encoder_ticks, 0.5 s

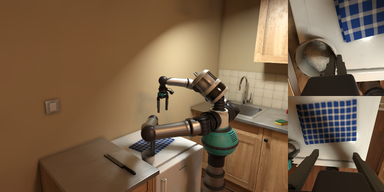R joints 118 9 -101 62 -63 97 -127, 462 0 290, 0 0 -100, 0 -100 0, 80. L joints 81 62 -90 117 83 -85 57, 354 216 63, -1 0 -100, 2 -100 0, 4. Torso joints 250. Camera -546 1141 779, 71 -66 -24, -68 -73 0
3388,2147,895,2759,1336,3150,599,80,2970,2748,1029,3382,2992,1076,2698,4,250

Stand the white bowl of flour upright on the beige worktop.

3388,2146,895,2758,1336,3150,599,80,3060,2791,1110,3381,3108,961,2653,0,250
